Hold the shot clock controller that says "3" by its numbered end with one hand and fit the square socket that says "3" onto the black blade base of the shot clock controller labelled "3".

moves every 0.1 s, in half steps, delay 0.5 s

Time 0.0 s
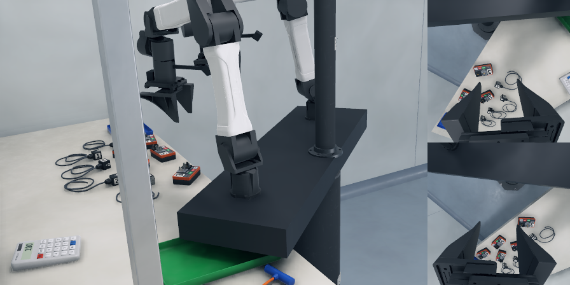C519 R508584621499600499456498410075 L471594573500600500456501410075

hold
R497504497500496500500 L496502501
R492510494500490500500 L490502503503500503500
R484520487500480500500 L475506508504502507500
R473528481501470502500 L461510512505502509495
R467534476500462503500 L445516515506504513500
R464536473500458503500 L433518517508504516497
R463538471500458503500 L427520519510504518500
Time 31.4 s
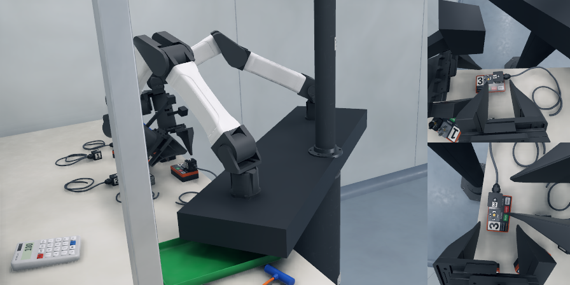C519 R463634609508595470411493455075 L466623598560575528544499410044

hold
hold
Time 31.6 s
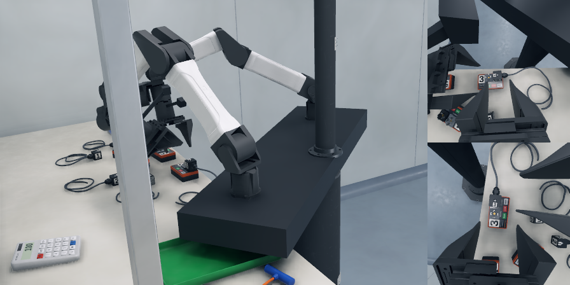C519 R463627610508595470411493455075 L464616596560574529545498410044

hold
hold
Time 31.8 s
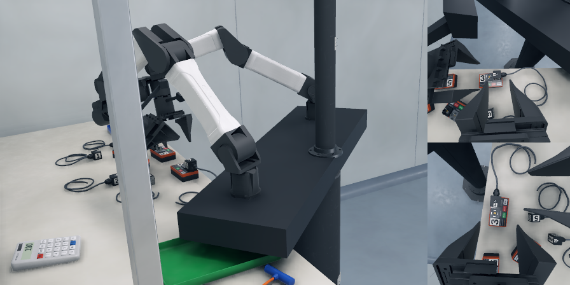C519 R463624610508595470411493455075 L463612595561574529545498411044

hold
hold
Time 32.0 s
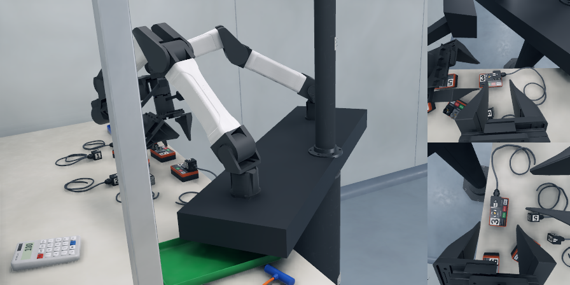C519 R463624610508595470411493455075 L463611594561574529545498411044

hold
hold
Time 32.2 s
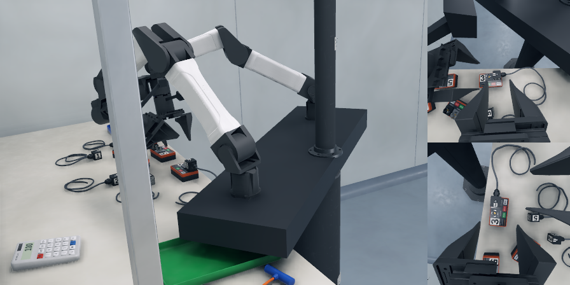C519 R463624610508595470411493455075 L463611594561574529545498411044

hold
hold
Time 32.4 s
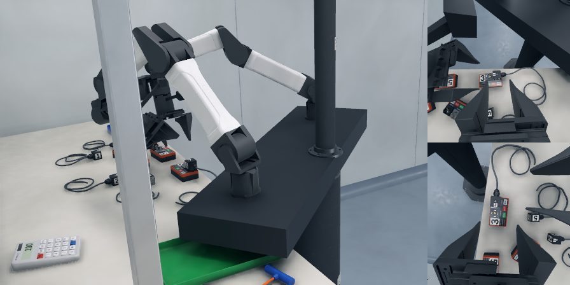C519 R463624610508595470411493455075 L463611594561574529545498411044

hold
hold
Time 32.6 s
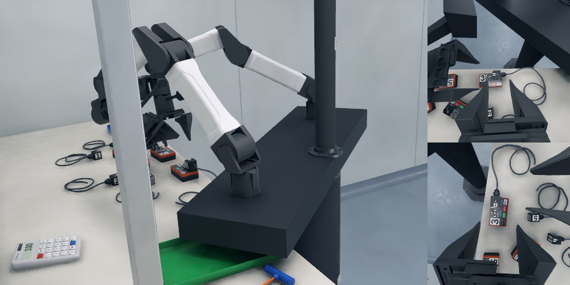C519 R463624610508595470411493455075 L463611594561574529545498411044

done
